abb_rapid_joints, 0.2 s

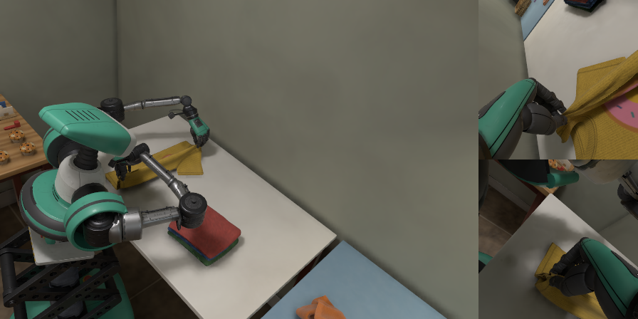R joints 105 12 -85 121 90 -58 5, 255 160 77, 0 0 -100, -26 96 0, 0, tips 14 36 125, 21 49 125, 3 52 127, -13 47 122, -28 49 109. L joints 99 49 -74 66 110 -73 -64, 660 271 78, 13 3 -99, -28 96 -1, 0, tips 16 -38 125, 22 -54 126, 5 -50 127, -13 -47 122, -28 -49 109. Torso joints 140. Base. Camera -71 -1031 1197, 48 63 -61, 86 -48 18
T_ROB_R: MoveAbsJ [104.8,12.2,-84.8,121.4,89.6,-57.9,4.6], vmax, fine, tool0;
T_ROB_R: g_MoveTo 0.3;
T_ROB_R: Set_thumb [13.8,35.5,125.3];
T_ROB_R: Set_index [21.1,49.4,125.4];
T_ROB_R: Set_middle [3.0,52.1,126.6];
T_ROB_R: Set_ring [-12.7,47.4,122.0];
T_ROB_R: Set_little [-28.0,49.2,109.4];
T_ROB_L: MoveAbsJ [99.0,49.4,-74.0,65.5,110.3,-73.1,-63.6], vmax, fine, tool0;
T_ROB_L: g_MoveTo 0.0;
T_ROB_L: Set_thumb [15.6,-38.3,125.2];
T_ROB_L: Set_index [22.1,-54.0,126.3];
T_ROB_L: Set_middle [4.5,-50.3,127.2];
T_ROB_L: Set_ring [-12.7,-46.9,121.6];
T_ROB_L: Set_little [-27.5,-49.2,109.3];
Set_torso [140.4];
Set_base [0.0,0.0,0.0];

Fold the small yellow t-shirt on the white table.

T_ROB_R: MoveAbsJ [105.6,10.3,-83.7,120.1,90.3,-58.6,5.3], vmax, fine, tool0;
T_ROB_R: g_MoveTo 0.0;
T_ROB_R: Set_thumb [20.9,80.6,100.4];
T_ROB_R: Set_index [18.2,24.3,112.3];
T_ROB_R: Set_middle [5.2,37.7,118.7];
T_ROB_R: Set_ring [-12.6,47.2,122.0];
T_ROB_R: Set_little [-28.0,49.1,109.4];
T_ROB_L: MoveAbsJ [99.7,50.1,-73.4,65.1,110.5,-74.6,-64.0], vmax, fine, tool0;
T_ROB_L: Set_thumb [21.2,-82.2,99.6];
T_ROB_L: Set_index [18.6,-30.1,114.1];
T_ROB_L: Set_middle [5.1,-34.6,117.9];
T_ROB_L: Set_ring [-12.6,-47.6,121.6];
T_ROB_L: Set_little [-27.5,-49.9,109.3];
